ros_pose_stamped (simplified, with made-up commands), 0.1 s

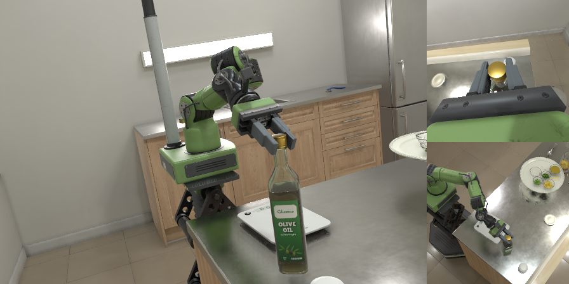R -5 -684 277, 8 -86 -50, -100 -9 0, 32. Camera -332 -1328 460, 28 94 -22, 94 -31 -16
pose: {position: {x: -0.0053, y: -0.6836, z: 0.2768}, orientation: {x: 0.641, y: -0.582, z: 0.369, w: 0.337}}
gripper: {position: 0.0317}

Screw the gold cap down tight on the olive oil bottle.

pose: {position: {x: -0.0056, y: -0.6846, z: 0.2626}, orientation: {x: 0.637, y: -0.597, z: 0.358, w: 0.330}}
gripper: {position: 0.0005}
